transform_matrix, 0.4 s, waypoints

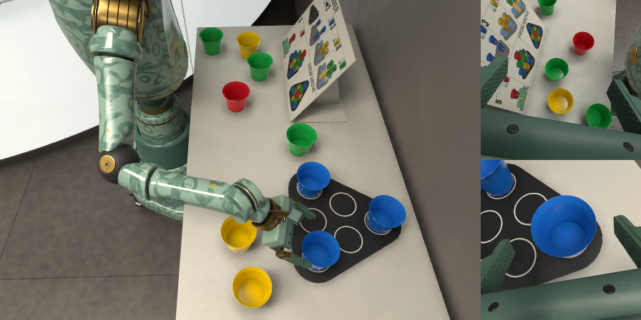R 425 -657 129, 72 -21 -67, -28 -96 0, 110. L 389 213 444, 4 -76 -64, -99 5 -11, 110. Base. Camera 249 -931 899, 4 55 -83, 100 -9 -1
right matrix: 0.638 -0.280 0.717 0.425 -0.187 -0.960 -0.208 -0.657 0.747 -0.001 -0.665 0.129; gripper: 0.110
left matrix: -0.116 -0.993 0.038 0.389 -0.644 0.046 -0.763 0.213 0.756 -0.113 -0.645 0.444; gripper: 0.110
base: 0.000 0.000 0.000

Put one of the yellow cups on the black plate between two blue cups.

right matrix: 0.657 -0.276 0.701 0.279 -0.190 -0.961 -0.200 -0.604 0.729 -0.001 -0.684 0.139
left matrix: -0.116 -0.992 0.038 0.389 -0.645 0.046 -0.763 0.213 0.756 -0.113 -0.645 0.444
